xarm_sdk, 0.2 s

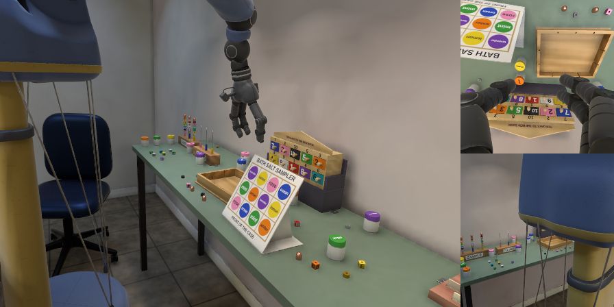R 425 -669 245, 25 -6 -97, 25 97 1, 74, tips 0 -49 177, 15 48 178, -15 47 178. Base. Camera -338 -1343 442, 68 68 -26, 72 -70 4
arm.set_servo_cartesian([424.8, -669.4, 244.6, 179.7, 15.1, 165.4])
arm.set_gripper_position(413)
arm.move_thumb(0.0, -49.0, 176.7)
arm.move_index(15.2, 47.7, 178.2)
arm.move_middle(-15.2, 47.2, 178.3)
base.move(0.0, 0.0, 0.0)

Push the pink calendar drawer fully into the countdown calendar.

finish()
